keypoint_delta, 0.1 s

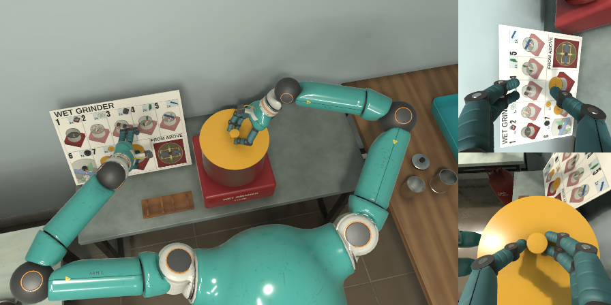R 34 1117 644, -58 80 -13, -23 0 97, 25, tips 0 -20 144, 12 24 147, -12 19 145. L -275 1132 621, 6 65 76, 13 75 -65, 48, tips 0 33 145, 12 -32 146, -12 -32 147. Base. Camera 1402, 1 89 46, 100 -1 0

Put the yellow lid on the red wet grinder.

R500501500503500486497500511t500493501i500505500m500509501 L500500500t500500500i500500500m500500500 B500500500
